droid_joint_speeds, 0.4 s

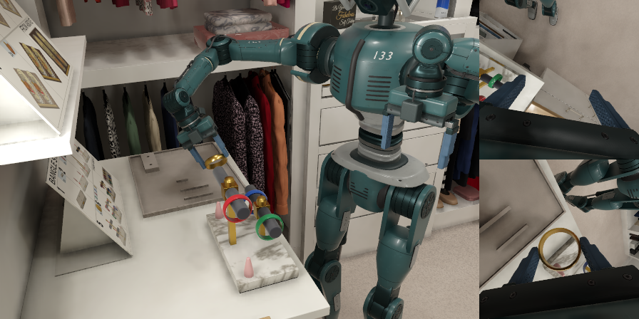R joints 89 67 -105 96 117 -80 -26, 390 -302 142, -29 39 -87, -67 57 48, 69. L joints 117 71 -90 130 -66 103 -117, 308 267 338, 0 0 -100, 0 100 0, 110. Torso joints 510. Base. Camera 1034 617 710, -56 -69 -46, -77 64 -4

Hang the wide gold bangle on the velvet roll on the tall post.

[-0.13, -0.01, 0.14, -0.10, 0.51, 0.39, -0.45, 0.46, 0.00, 0.00, 0.00, 0.00, 0.00, 0.00, 0.00, 0.00, 0.002, 0.000, 0.000, 0.000]
